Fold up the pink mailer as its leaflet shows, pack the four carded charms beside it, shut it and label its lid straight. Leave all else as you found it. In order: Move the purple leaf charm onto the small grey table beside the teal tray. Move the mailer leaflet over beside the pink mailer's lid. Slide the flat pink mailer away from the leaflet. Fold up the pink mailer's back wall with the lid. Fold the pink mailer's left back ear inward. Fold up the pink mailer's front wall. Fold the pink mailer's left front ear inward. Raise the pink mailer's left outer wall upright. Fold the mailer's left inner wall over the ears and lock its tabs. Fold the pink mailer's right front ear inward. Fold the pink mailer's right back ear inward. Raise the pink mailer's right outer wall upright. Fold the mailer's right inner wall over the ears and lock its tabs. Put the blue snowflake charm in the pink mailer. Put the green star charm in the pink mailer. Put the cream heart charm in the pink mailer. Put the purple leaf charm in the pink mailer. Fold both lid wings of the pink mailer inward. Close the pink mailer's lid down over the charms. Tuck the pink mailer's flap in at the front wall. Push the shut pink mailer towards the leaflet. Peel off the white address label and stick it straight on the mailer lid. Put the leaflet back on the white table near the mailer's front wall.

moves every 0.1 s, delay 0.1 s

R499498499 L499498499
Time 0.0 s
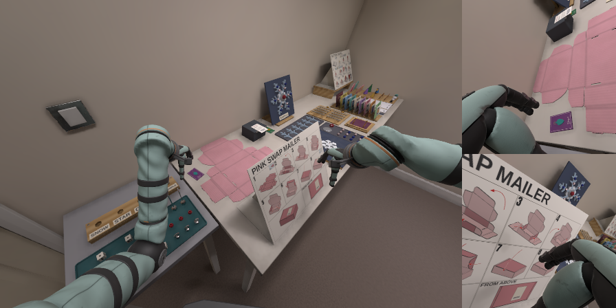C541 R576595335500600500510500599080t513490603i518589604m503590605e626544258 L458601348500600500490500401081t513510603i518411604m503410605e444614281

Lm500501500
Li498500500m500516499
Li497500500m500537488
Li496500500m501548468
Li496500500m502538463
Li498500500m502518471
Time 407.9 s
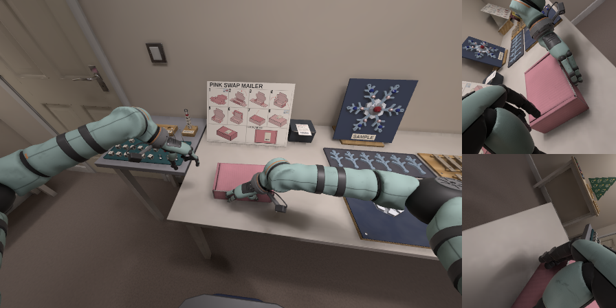C545 R508627322502597524400502500080t513489603i517589604m503590606e596569285 L461598336500600500402500480038t513495604i512425605m505463562e385560283

R504499532500502500500
R504498531
R504498530501501500500
R504498528501502500500m500500499
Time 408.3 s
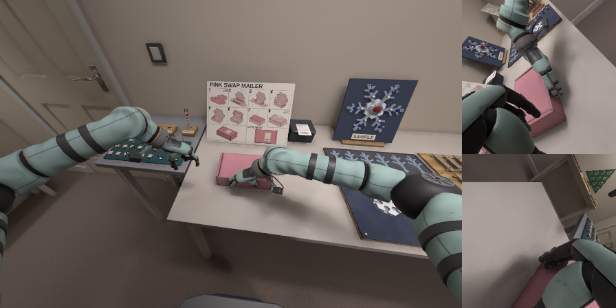C545 R510627337503597523400502502080t513489603i517589604m503589606e591569288 L461598336500600500402500480038t513495604i512425605m505463562e385560283

R503499525
R503498522
R503498519501501500500
R503499514
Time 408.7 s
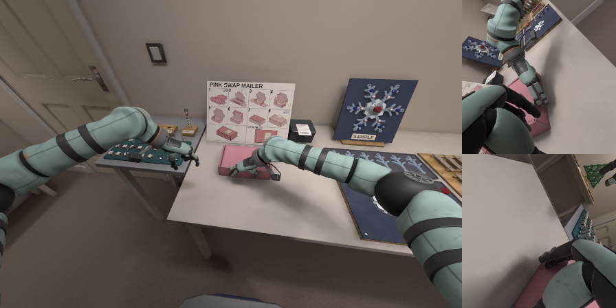C545 R511627349503597523400502504080t513489603i517589604m503589605e585570290 L461598336500600500402500480038t513495604i512425605m505463562e385560283

R501498510
R501498506m500500501
R501499503
hold
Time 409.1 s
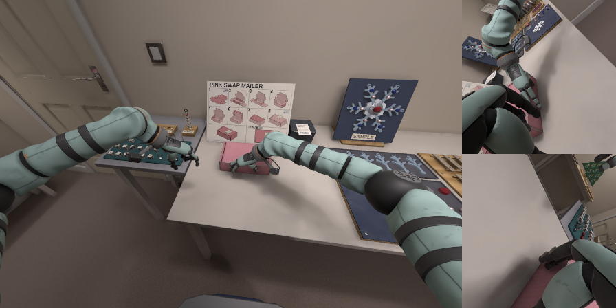C545 R512627354504597524400503505080t513489603i517589604m503590605e581571291 L461598336500600500402500480038t513495604i512425605m505463562e385560283

hold
hold
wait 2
R502498498
hold
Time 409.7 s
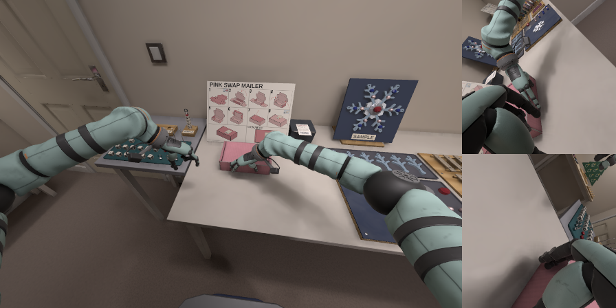C545 R512627354504597524400503505080t513489603i517589604m504590606e581571291 L461598336500600500402500480038t513495604i512425605m505463562e385560283

hold
hold
R501492492499502501500t500510501i500495501m500494499 Lt500495500i500506500
R502485485498504501500t500516501i500489501m500489499
R508480487496509502500t500515501i500488501m500489500 Li500506500
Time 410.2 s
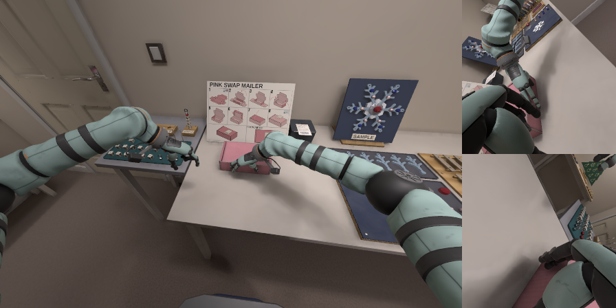C545 R512626353503597523400502506080t513491604i517588605m504589606e582570291 L461598336500600500402500480037t513495604i512426605m505463562e385560283

R514478491494514503500t500512500i500489500m500488500 Lt500496500i500506500
R516478493493516503500t499512500i500490500m500487500 Lt500497500i500505500
R516479494493516503500t499512500i500490500m500488500e516480496 Lt500496500i500505500
R516479495493516503500t500507500i500489500m500488500 Lt500496500i500505500
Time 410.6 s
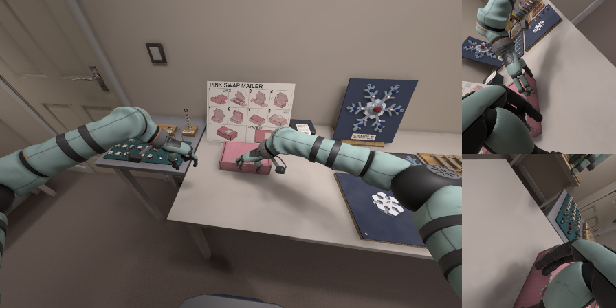C545 R518617349503599514404500527049t513510605i517572606m504571605e593561288 L461598336500600500402500480027t513489604i512435605m505463562e385560283

R517479495493516503500t500504500i500496500m500495500 Lt500496500i500505500
R517481495494517503500t500502500i500495500m500495500 Lt500496500i500505500
R518483496495517503500t500505499i500496499m500499499 Lt500496500i500505500
R519487498497517502500t500501500i500497500m500498500 Lt500496500i500505500
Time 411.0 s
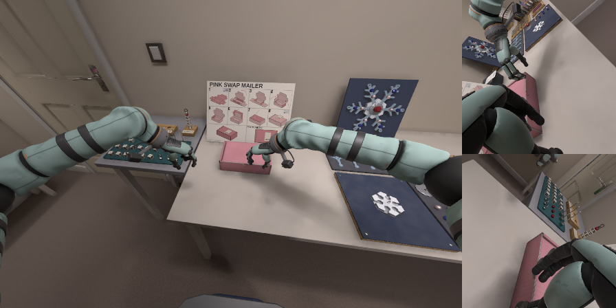C545 R524609347501600505412499548036t513516605i517565606m504564605e598555286 L461598336500600500402500480021t513485604i513439605m505463562e385560283

R520489500499517502500t500503500i500496500 Lt500496500i500505500
R520492501500518502500t500499500i501500500 Lt500496500i500505500
R520495502500518501500t500499500 Lt500496500i500505500
R520495503501518501500 Lt500495500i501505500
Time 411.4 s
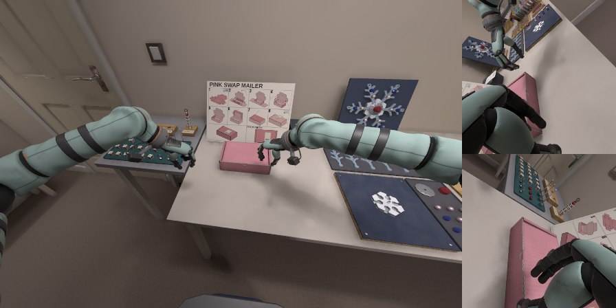C545 R532605347499600502428497570030t513518604i517560606m504562605e604549282 L461598336500600500402500480014t513481605i513445605m506463562e385560283

R521495503502518501500i500501500 L502498500t500495500i501505500
R521496502502518500500 L510499505500502500500t500495500i501505500
R520496502501517500500 L518500510500505500500t499495500i500505500
R520496503502517501500 L522500512500506500500t499495500i500505500
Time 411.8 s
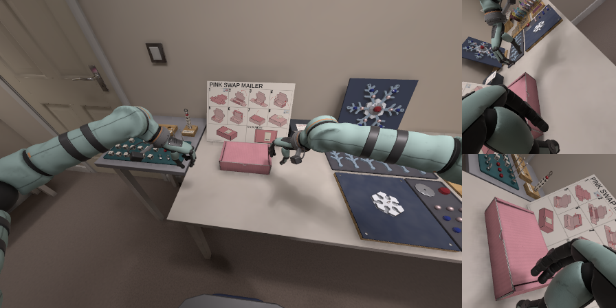C545 R541604349499600505450495587032t512517604i518562605m504562605e609547278 L462598337500600500402500482006t513476605i514451605m506463562e387560285

R521496503502518501500 L523499512500505500500t500495500i501505500
R522496503504518501500 L522499512500505500500t500495500i500505500
R521496502507516502500 L522499511501506500500t500495500
R521498501510513501500 L522499511501506500500t500495500i500502499
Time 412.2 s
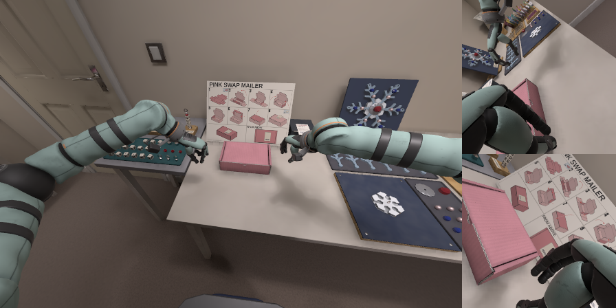C545 R550602350499600509475491596032t512517604i518562605m504562605e612546275 L472599343500600499400500490000t513470605i514456606m506463562e396563293

R520499501513511501500 L522499512501505500500t500495500
R518500501516508501500 L522499513500505500500t500497499i500502499
R516501500517505500500e511515487 L520500511500505500500t500496499i500501500m500500499
R514501500518504500500e509516488 L512500506501503500500t500497499i500499500
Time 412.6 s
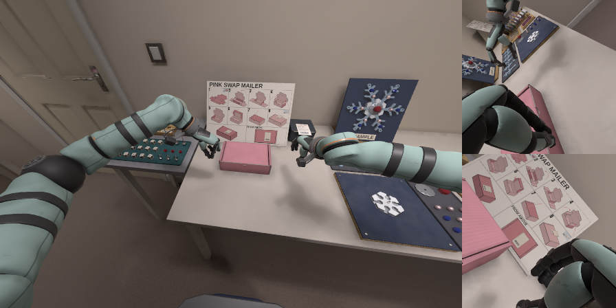C545 R559602352499596528492472596032t512517604i518562605m504562605e617551269 L482599349500600499400500499000t512468605i514459605m506463562e408564300

R514501500518503500500 Lt501495499i500501500
R513501499518503500500 Lt501494498i501503499
R513501499518504500500 L499498498i501502499m500500499
R514501501518504500500 Lt501494498i501504498m500500498
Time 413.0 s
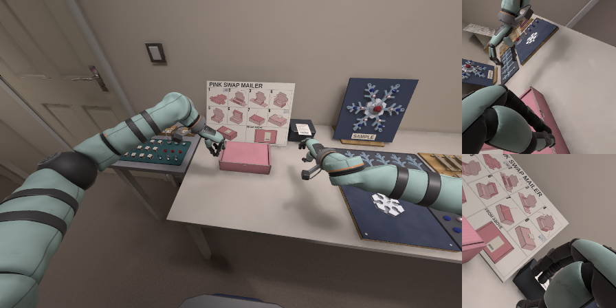C545 R566603353501585552497448585032t512517604i518562605m504562605e621558263 L485599350500600500400500502000t512467605i514458605m506463561e411564302

R515502501518504500500 Lm500500497
R515502501518504500500
R514502501518503500500 Li500504499m500500498
R514502501518504500500e496523494
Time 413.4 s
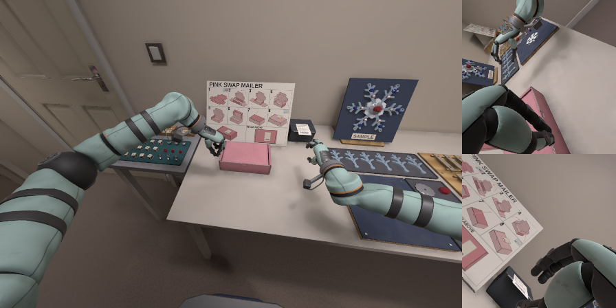C545 R573603355505566575502425566032t512517604i518562605m504562605e622571256 L485599350500600500400500502000t513466604i515457605m506463559e411564302

R513502501517504500500
R507501500511502500500
hold
R500498499 Lt500496498
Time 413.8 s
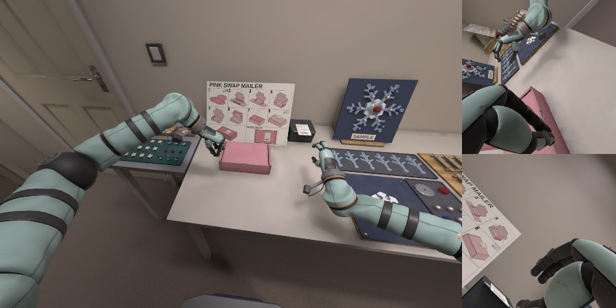C545 R578604356508551586505414551032t512517604i518562605m504562605e621577255 L485599351500600500400500502000t512466604i514457605m506463558e411565302

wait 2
Lt501496499
R499498500
R498498500 Lt501496499i501503499
hold
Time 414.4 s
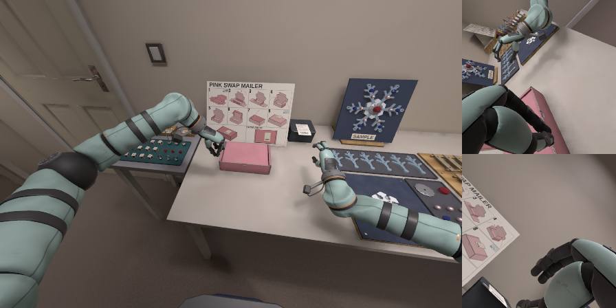C545 R578604356508550586505414550032t512517604i518562605m504562605e621577255 L485599351500600500400500502000t512466604i514457605m506463558e411564302

hold
hold
B504500499
B514501498
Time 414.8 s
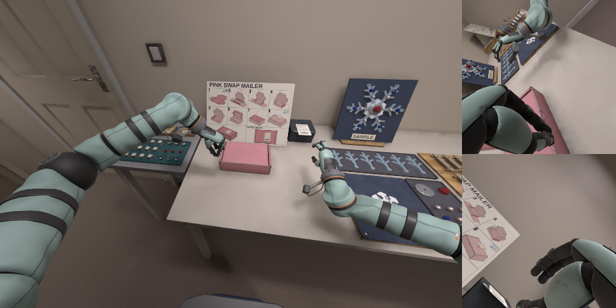C545 R577604356508550586505414550032t512517604i518562605m504562605e621577255 L485599351500600500400500502000t512466604i515457605m506463558e411564302

B528501496
B540501493
Lt501497499 B547502492
B546502493
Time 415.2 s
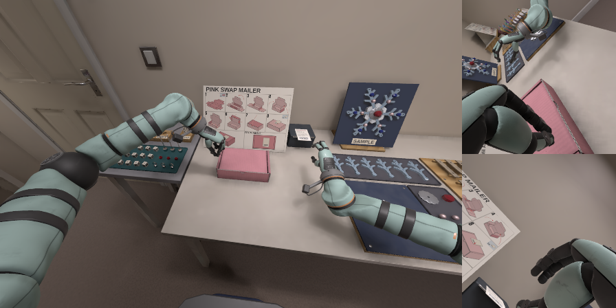C544 R578604357508550586505414550032t512517604i518562605m504562605e621578254 L485599352500600500400500502000t512466604i515457605m506463558e412565300

B539501494
B528501495
B514501498
hold
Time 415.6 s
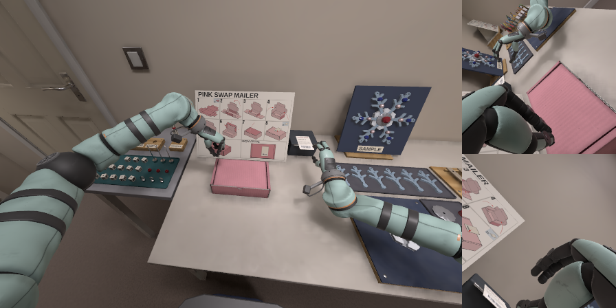C545 R577605354508551586505414550032t512517604i518562605m504562605e621577252 L485599349500600500400500502000t513466604i515457605m506463558e410564299

hold
hold
hold
hold
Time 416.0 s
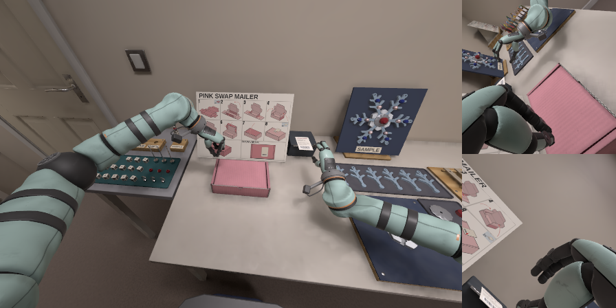C544 R578604356508550586505413550032t512517604i518562605m504562605e621577256 L485599351500600500400500502000t513466604i515457605m506463558e411565303

hold
hold
hold
hold
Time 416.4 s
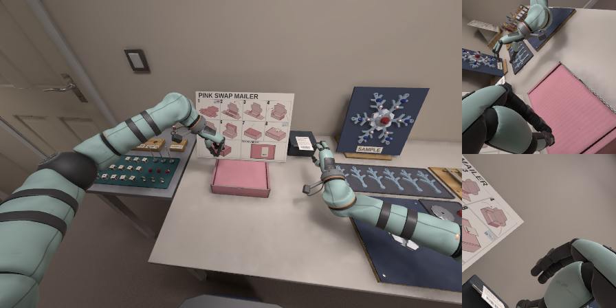C545 R577604356508550586505414550032t512517604i518562605m504562605e621577255 L485599350500600500400500502000t513466604i515457605m506463558e411564302

R501509507
R502519516
R503520518
R502517517
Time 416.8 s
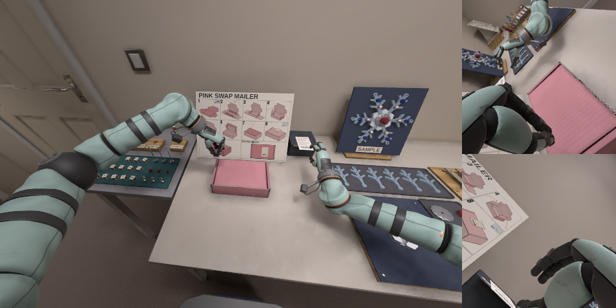C545 R578610361508550586505413550032t512517604i518562605m504562605e619580257 L485599351500600500400500502000t513466604i515457605m506463558e411564302

R502513516
R502507515e489503513
R501502514e490500513 Li501502499
R501500513
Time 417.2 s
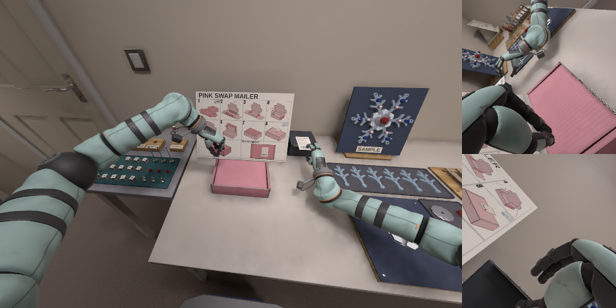C545 R579615368508550586505413550032t512517604i518562605m504562605e614584262 L485599350500600500400500502000t513466604i515457605m506463558e411564302

R501499512 Lt500497498
R501499511
R500499507 Li500503499
hold
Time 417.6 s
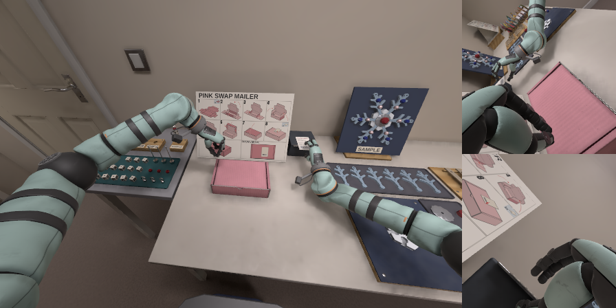C545 R580616374508550586505414550032t512517604i518562605m504562605e610584266 L485599350500600500400500502000t512466603i515457605m506463558e411564302

hold
hold
Rt500505500i500495500m500495500
hold
Ri500495500m500495500
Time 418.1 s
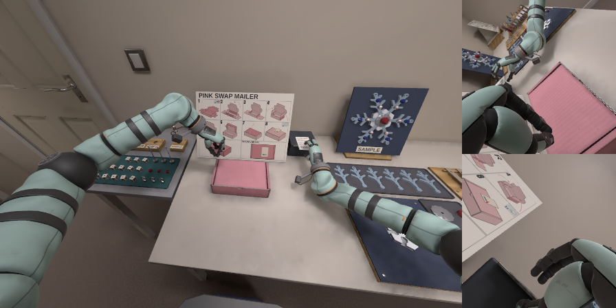C545 R580616374508550586505414550029t513519604i518560605m504560605e610584266 L485599350500600500400500502000t512466603i515457605m506463558e411564302

Rt500504500i500495500m500495500
Rt500504500i500495500m500495500
Ri500495500m500495500
Rt500504500i500495500m500495500
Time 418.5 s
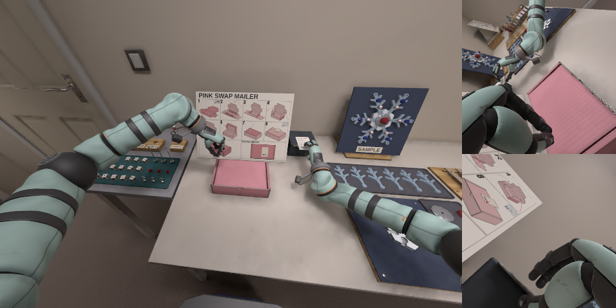C545 R580616374508550586505414550017t513523604i518554605m504554605e610584266 L485599350500600500400500502000t512466603i515457605m506463558e411564302

Rt500504500i500495500m500495500
Rt500504500i500495500m500495500
Rt500504500i500494500m500495500
Rt500504500i500494500m500495500
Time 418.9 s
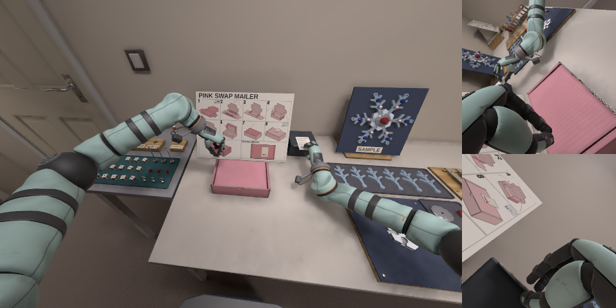C545 R580616374508550586505414550008t513528604i518548606m504548605e610584266 L485599350500600500400500502000t512466603i515457605m506463558e411564302

Rt500504500i500494500m500495500 Li500503499
Rt500504500m500496500
Rt500501500m500499500
R500498499t501507498i499495498m500498499
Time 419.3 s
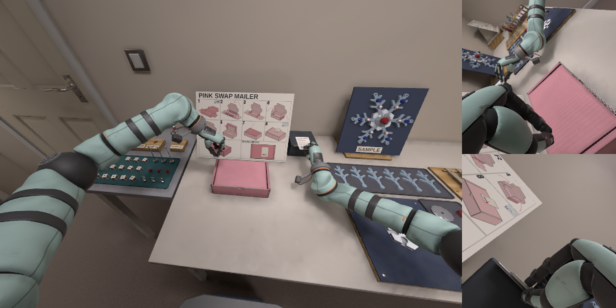C545 R580616374508550586505414550001t513530605i518544606m504544606e610584266 L485599350500600500400500502000t512466603i515457605m506463558e411564302

Rt501513495i499491496m500496497
Rt502517493i498489495m500495496
Rt501515494
Rt501515494i499488495m500494497
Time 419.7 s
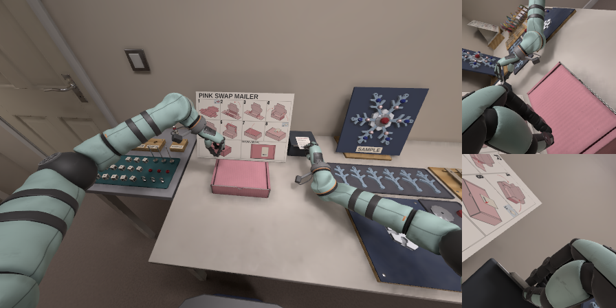C545 R580616374508550586505413550000t513533604i517543605m503544605e610584266 L485599350500600500400500502000t512467603i515457605m506463558e411565302

Rt502514495
hold
hold
Rm501495498
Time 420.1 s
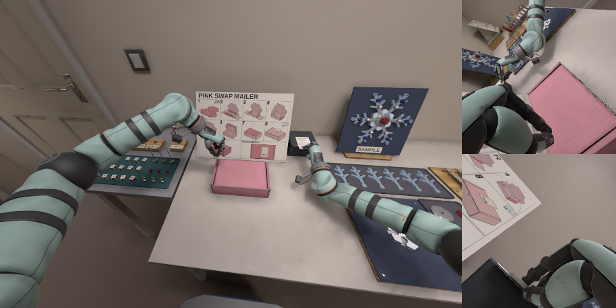C545 R580616374508550586505413550000t514532604i523541605m503542605e610584266 L485599351500600500400500502000t512467603i515457605m506463558e411565302

R499496500
R499489502
R500483504
R500482506
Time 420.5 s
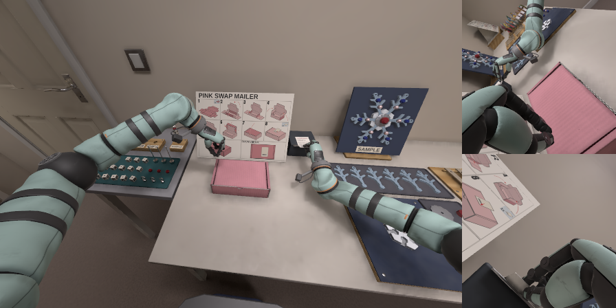C545 R580613375508550586505414550000t513532604i522540605m503541604e610583266 L485599351500600500400500502000t512467603i515457605m506463558e411565302

R500481507
R500481508t502515494i494489495e498489508
R501482507e498489508
R501482506e499491506
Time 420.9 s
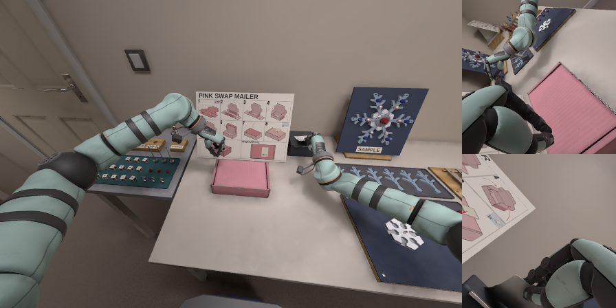C545 R580606378508550586505414550000t512533604i519540605m503543605e611579268 L485599351500600500400500502000t512467603i515457605m506463558e411565302

R500482504i498490495e500492505
R500481503
R497483490i500491496
R493488469
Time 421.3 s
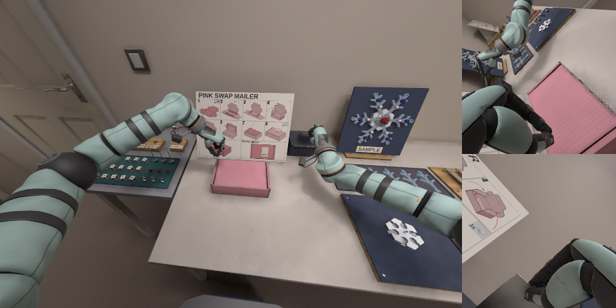C545 R580598380508550586505414550000t511533604i514541605m503542605e612575269 L485599350500600500400500502000t512467603i515457605m506463558e411564302

R488492455501500500500e517498479
R482494453e514500481
R474496459e506506489
R464498468e496514498 Lt500496500
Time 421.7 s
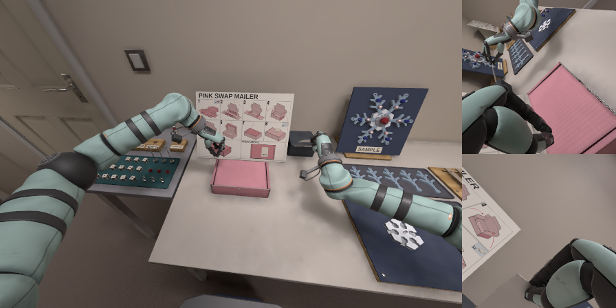C545 R574595362508550586505413550000t511534604i514541605m503542605e619573261 L485599350500600500400500502000t512467603i515457605m506463558e411564302

R457500476e487520507
R453501482e480523513
R452502486e474525516
R451501487501500500500e470525517
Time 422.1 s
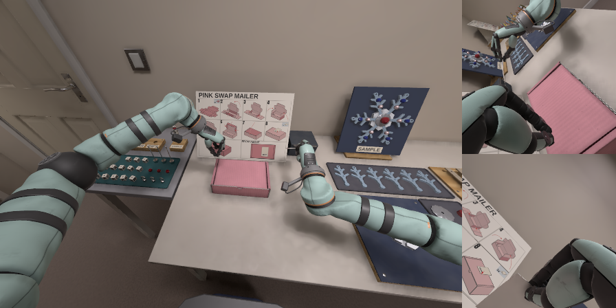C545 R555596352508550586505413550000t511534604i514541605m503542605e615581262 L485599350500600500400500502000t512466604i515457605m506463558e411564302

R451501486e467525516
R452501486e465524515
R452503487e463523513
R453504487501501500500e460522511
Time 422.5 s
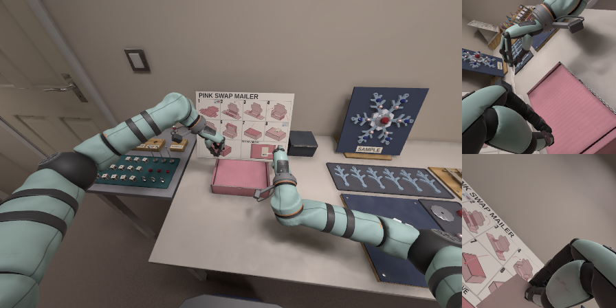C545 R534597347508549587505413549000t511534604i514541605m503542605e601592269 L485599350500600500400500502000t512466604i515457605m506463558e411564302

R454507486e459520508
R454510485e459519505
R465509488
R484504493
